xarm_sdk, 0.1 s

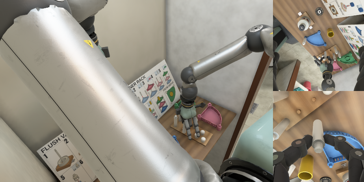R 506 -176 131, 1 1 -100, -96 28 0, 13, tips 0 -17 144, 23 88 140, 0 14 146, -23 88 140. L 599 172 536, -1 0 -100, 88 -47 -1, 126, tips 0 76 145, 23 -74 147, 0 -74 147, -23 -74 147. Base. Camera 80 309 916, 68 -36 -64, -55 -83 -12
right.set_servo_cartesian([505.8, -175.8, 130.5, -179.8, 0.6, -106.1])
right.set_gripper_position(87)
right.move_thumb(0.0, -16.6, 143.8)
right.move_index(23.0, 88.1, 140.4)
right.move_middle(0.0, 14.0, 145.9)
right.move_ring(-23.0, 88.1, 140.4)
left.set_servo_cartesian([598.8, 171.9, 536.2, -179.5, 0.1, 62.0])
left.set_gripper_position(850)
left.move_thumb(0.0, 75.7, 144.9)
left.move_index(23.0, -74.1, 146.5)
left.move_middle(0.0, -74.1, 146.5)
left.move_ring(-23.0, -74.1, 146.5)
base.move(0.0, 0.0, 0.0)

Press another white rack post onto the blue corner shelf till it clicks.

right.set_servo_cartesian([511.5, -127.1, 139.6, -180.3, 0.4, -108.1])
right.set_gripper_position(0)
right.move_thumb(0.0, 6.2, 132.9)
right.move_index(23.0, 84.3, 142.5)
right.move_middle(0.0, -20.0, 125.9)
right.move_ring(-23.0, 84.3, 142.5)
left.set_servo_cartesian([599.3, 173.2, 535.4, -179.6, 0.2, 62.0])
base.move(0.0, -0.1, 0.0)
